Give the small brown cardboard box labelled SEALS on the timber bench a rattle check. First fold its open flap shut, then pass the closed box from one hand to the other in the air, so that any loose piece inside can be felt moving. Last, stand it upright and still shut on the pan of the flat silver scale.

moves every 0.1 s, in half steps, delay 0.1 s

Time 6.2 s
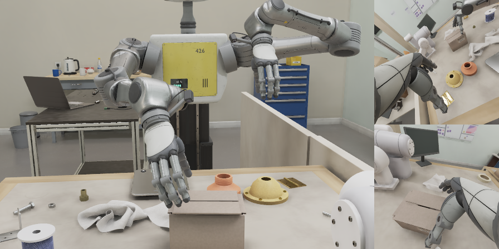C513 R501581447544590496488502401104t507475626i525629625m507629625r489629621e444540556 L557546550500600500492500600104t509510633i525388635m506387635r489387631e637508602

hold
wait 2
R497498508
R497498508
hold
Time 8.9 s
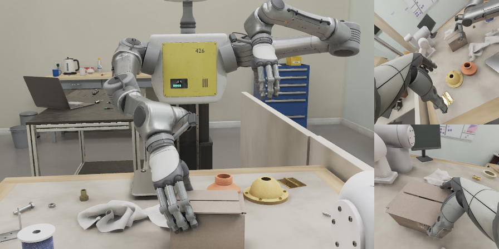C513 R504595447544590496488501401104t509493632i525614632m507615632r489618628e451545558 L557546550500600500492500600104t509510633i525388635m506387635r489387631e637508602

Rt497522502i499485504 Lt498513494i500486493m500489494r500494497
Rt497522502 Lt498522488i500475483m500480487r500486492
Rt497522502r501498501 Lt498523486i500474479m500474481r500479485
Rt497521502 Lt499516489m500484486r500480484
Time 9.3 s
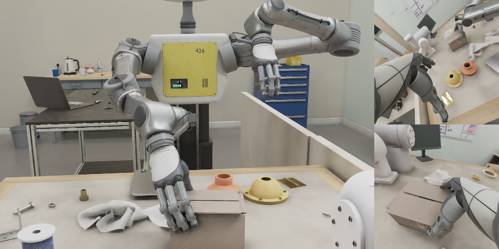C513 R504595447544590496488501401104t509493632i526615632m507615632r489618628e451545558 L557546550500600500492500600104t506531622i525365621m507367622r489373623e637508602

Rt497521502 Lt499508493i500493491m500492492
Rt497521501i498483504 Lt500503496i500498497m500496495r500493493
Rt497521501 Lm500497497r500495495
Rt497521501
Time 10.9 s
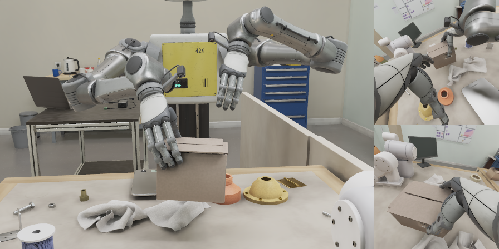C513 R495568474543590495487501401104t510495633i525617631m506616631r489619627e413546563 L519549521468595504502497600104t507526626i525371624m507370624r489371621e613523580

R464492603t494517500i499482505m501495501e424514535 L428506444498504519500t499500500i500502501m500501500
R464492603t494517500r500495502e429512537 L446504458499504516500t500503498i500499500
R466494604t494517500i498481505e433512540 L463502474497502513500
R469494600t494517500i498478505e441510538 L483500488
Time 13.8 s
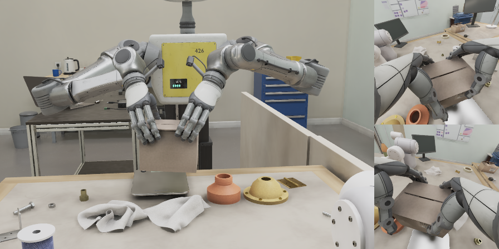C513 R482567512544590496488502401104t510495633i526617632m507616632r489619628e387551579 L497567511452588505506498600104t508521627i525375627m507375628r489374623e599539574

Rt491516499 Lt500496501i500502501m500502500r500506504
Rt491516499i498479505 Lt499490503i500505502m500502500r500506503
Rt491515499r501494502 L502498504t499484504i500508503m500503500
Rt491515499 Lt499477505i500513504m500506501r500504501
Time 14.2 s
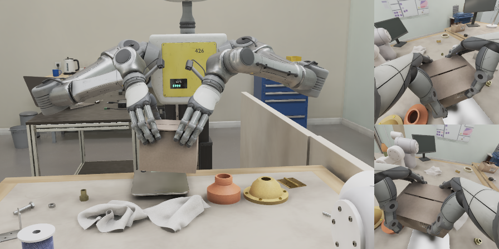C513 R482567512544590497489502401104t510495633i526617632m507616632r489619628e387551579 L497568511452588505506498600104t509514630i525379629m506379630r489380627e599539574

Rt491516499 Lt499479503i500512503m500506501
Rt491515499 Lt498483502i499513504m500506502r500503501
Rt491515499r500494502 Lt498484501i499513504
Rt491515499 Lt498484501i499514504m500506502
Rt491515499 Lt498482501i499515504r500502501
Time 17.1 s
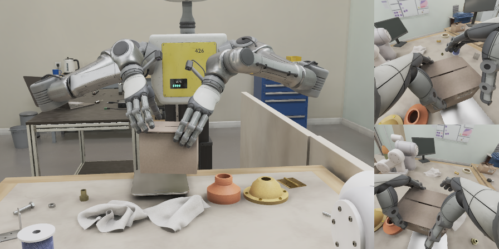C513 R479557512544590496488502401104t507472625i525634620m507635620r489635616e385544578 L497568511453588505506498600104t510504633i525382631m506383632r489382628e599539574

R433452509500496500500t500499500i500497502m500497502 Lt496481501
R416464510500494500500i500497502m500497502r499497503e437466549 Lt496481501
R407472510t500499499i500497502m500497502r499497502e434464557 Lt496480501
R407474510500496500500i500498502m500498502r500497502 Lt496481501
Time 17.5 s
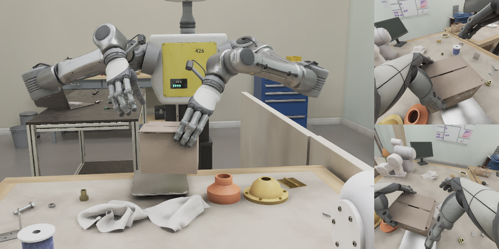C513 R464548513544590498491502400104t507472625i525630623m507631623r489632619e372536588 L497568511453588505506498600104t510504633i525382631m506383632r489382628e599539574

R419478511500496500500m500498502r500498502 Lt496481501m501506501
R442482509 Lt496481501
R464488504501498502500 Lt496481501
R486494503 Lt496481501
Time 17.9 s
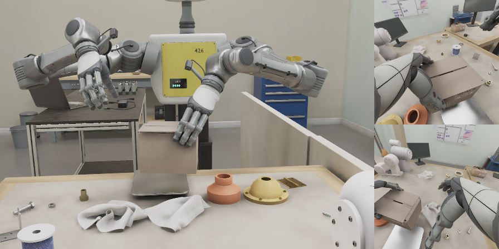C513 R448544514544590499493502400104t507472625i525629624m507629625r489630621e364531597 L497568511453588505506498600104t510504633i525382631m506383632r489382628e599539574

R499496503 Lt496481501r499505502
Lt496481501
Lt496481501
L500496509t496481501r500505502
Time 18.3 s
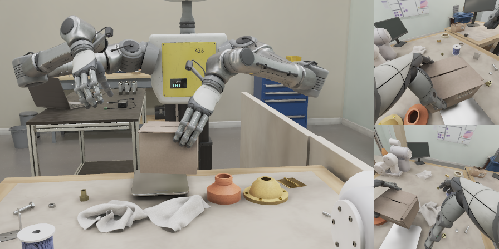C513 R447544514544590499494502400104t507472625i525629624m507629625r488629621e364531598 L497568511453588505506498600104t510504633i525382631m506383632r489382628e599539574

L494498525500498500500t496481501e498508501
L489498546500494500500t496481501e498508501
R502498504 L479500571500492500500t496481501m502506501r500506502e498508501
L474502587500492500500t496481501e493508499
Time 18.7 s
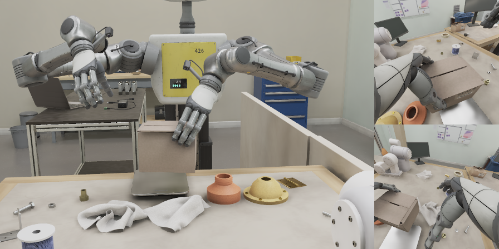C513 R447544514544590499494502400104t507472625i525629624m507629625r488629621e364531598 L495568517453588503503498600104t510504633i525382631m506383632r489382628e599540574

L470508593500492500500t496481501i498517505e485512496
L473520589499490498500t496481501
L478542573501492497500t496481501
L484554553502494499500t496481501
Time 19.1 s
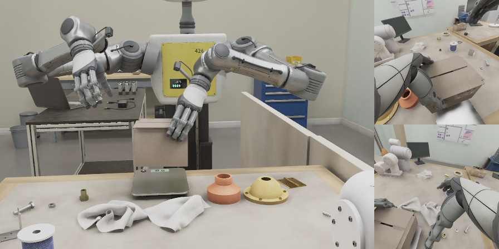C513 R446544514544590499494502400104t507472625i525629624m507629625r488629621e364531597 L488572536453588499496499600104t510504633i525382631m507383632r489382629e596544574

L493550530502496499500t496481501
L497534517500498500500t496481500
L501516506t496481500
L502502504t496481500
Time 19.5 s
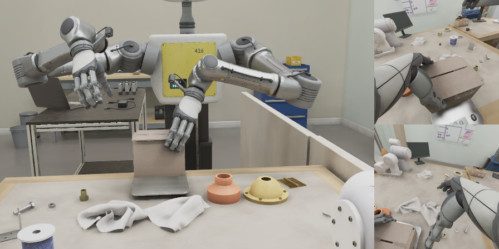C513 R447544514544590499494502400104t507472625i525629624m507629625r488629621e364531597 L486582541453588498493499600104t510504633i525382631m507383632r489382629e595549575

Lt496482501
Lt496482501i498518505
Lt496481500
Lt496481500
Lt496481500
L503496501t495482501i499519505r500506502
Lt495482501
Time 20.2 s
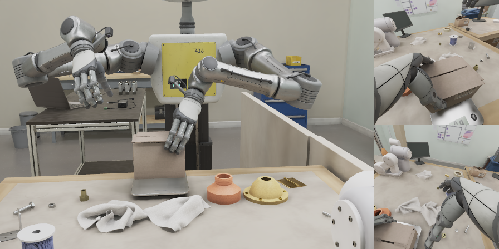C513 R447544514544590499494502400104t507472625i525629624m507629625r488629621e364531597 L486582541454589498493499600104t510504633i525382631m507383632r489382629e595549575

Lt495481500
L504498503t495481500
Lt495481500
L502508504t495482500
L499522503t495482500
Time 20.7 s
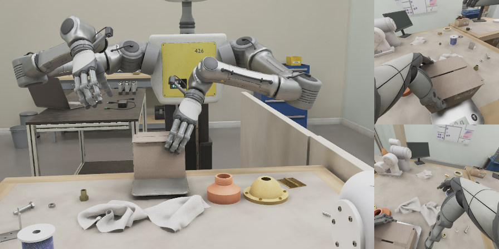C513 R447544514544590499494502400104t507472625i525629624m507629625r488629621e364531597 L486583541454589498493499600104t510504633i525382631m507383632r489382629e595549575

L499528503t495482500
L502524504t495482500
L504518503t495482500
L504514503498498501500t495482500r500507502
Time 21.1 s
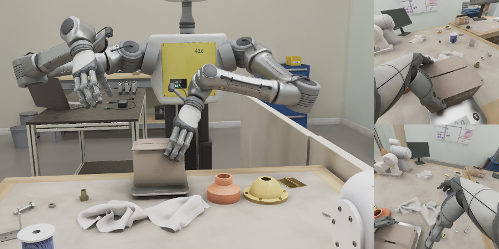C513 R447544514544590499494502400104t507472625i525629624m507629625r488629621e364531597 L486589541454589498493499600104t510504633i525382631m507383632r489382629e595552576

L502508504t495482500
L502502504500500500500t495482500
Lt495482500r499506502
Lt495482500
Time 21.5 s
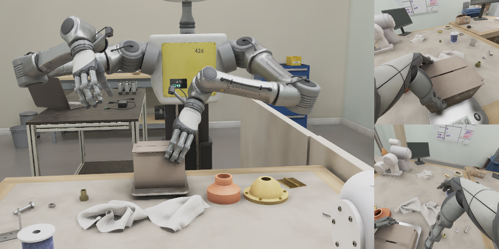C513 R447544514544590499494502400104t507472625i525629624m507629625r488629621e364531597 L486590541454589497493499600104t510504633i526382631m507383632r489382628e595553576

Lt495485501i498517504m501505500r499505502
Lt498493500i499508502m500502500r500502501
L502504504t500499500i500499500m500500501r501500500
Lt500501500m500499500r500500499
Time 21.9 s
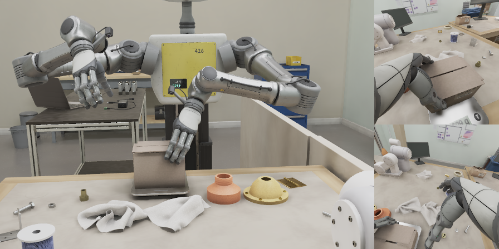C513 R447544514544590499494502400104t507472625i525629624m507629625r488629621e364531597 L486590541454589498493499600104t510504633i525381630m507382632r489381628e595553576

Li501500500
Li500501500m500500499r499500500
Lt500500501i500500499m500498498r500498499
Lt499503500i499495496m500494496r500495497
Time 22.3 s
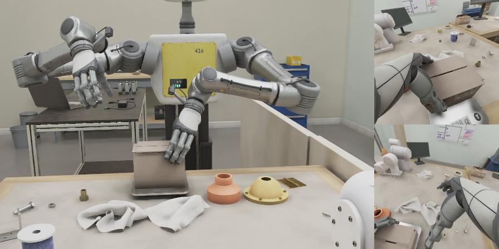C513 R447544514544590499494502400104t507472625i525629624m507629625r488629621e364531597 L486590541454589498493499600104t509508633i526379629m507381631r489379627e595553576

Lt499510497i499490492m500490494r500492494
Lt498517492i499487490m500489493r499489491
Lt498520490i500489491m500490492
L505486502t499510495i500494496m499493495r500493495
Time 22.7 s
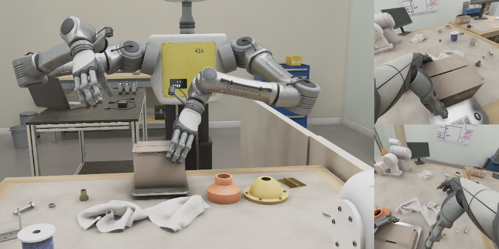C513 R447544514544590499494502400104t507472625i525629624m507629625r488629621e364531597 L486590541454589498493499600104t507525626i525366619m507368622r489368618e595553576

L511466504t500503499i500499500m499497498r500497499e506488499
L515446504t500500499i500502502m500500501r500500501e512476496
L521434503t500499500i500503502m500502501r500502502e513464494
L529426504t500499500i500503502m500503502r500503502
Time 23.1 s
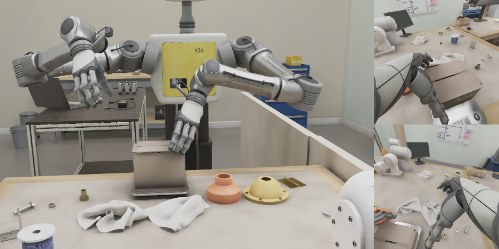C513 R447544514544590499494502400104t507472625i525629624m507629625r488629621e364531597 L489580541453588497493499600104t507528625i525366619m507366621r489367618e597548576

L538422506i500502502m500503502r500503502
L546420507t500501500i500502503m500503503r500503502
L550422507i500503503r500502502
L546436507i500503502m500502502
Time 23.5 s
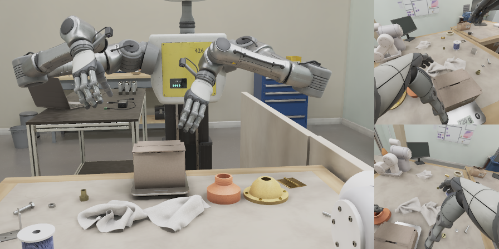C513 R447544514544590499494502400104t507472625i525629624m507629625r488629621e364531597 L498564542453588497493499600104t507527625i525368623m506370624r489370620e605537576

L532454506i500503502
L518474505
Lt500499500
L503498501
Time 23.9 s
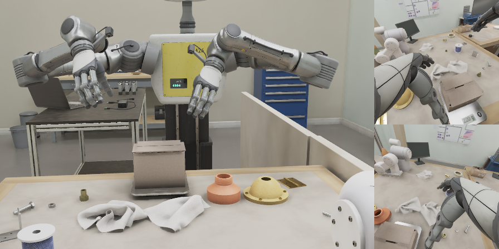C513 R447544514544590499494502400104t507472625i525629624m507629625r488629621e364531598 L502557542454589498493499600104t507527625i525371625m506371625r489370621e609533578

hold
hold
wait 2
L502500504
hold
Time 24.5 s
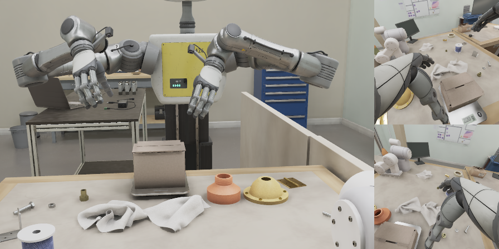C513 R447544514544590499494502400104t507472625i525629624m507629625r488629621e364531597 L502557542454589498493499600104t507526626i525371625m506371625r489370621e609533578

hold
hold
hold
hold
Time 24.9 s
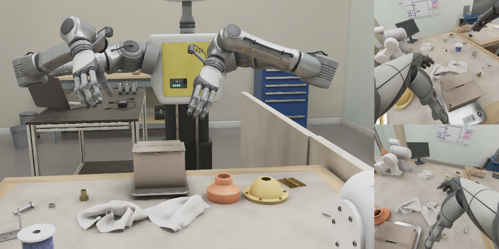C513 R447544514544590499494502400104t507472625i525629624m507629625r488629621e364531598 L502558542454589498493499600104t507526626i525371625m506371625r489370621e609533578

hold
hold
hold
hold
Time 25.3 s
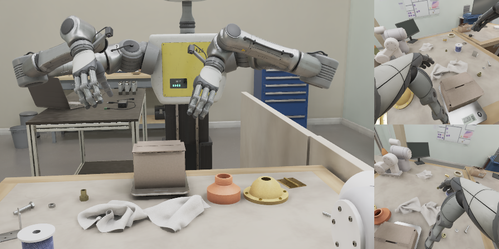C513 R447544514544590499494502400104t507472625i525629624m507629625r488629621e364531598 L502558542454589498493499600104t507526626i525371625m506371625r489370621e609533578

done
